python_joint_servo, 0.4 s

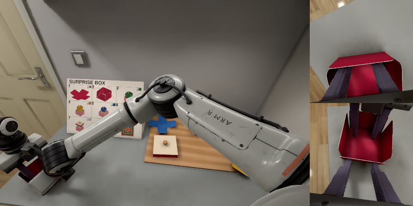R joints 93 -4 -116 79 -114 43 -119, 535 153 54, 43 35 -83, 63 -78 0, 45. L joints 85 17 -109 40 103 -74 60, 622 225 13, -1 -1 -100, 63 -78 0, 44. Torso joints 363. Base. Camera 146 -44 551, 72 -41 -56, -50 -87 0
right.servo_j([1.618, -0.068, -2.023, 1.378, -1.996, 0.755, -2.072])
right.gripper.move(0.045)
left.servo_j([1.478, 0.300, -1.895, 0.690, 1.804, -1.288, 1.045])
left.gripper.move(0.044)
torso.move(0.363)
base.move(0.000, 0.000, 0.000)

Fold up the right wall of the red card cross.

right.servo_j([1.524, -0.180, -2.024, 1.104, -1.935, 0.682, -2.223])
left.servo_j([1.469, 0.296, -1.894, 0.679, 1.808, -1.286, 1.034])
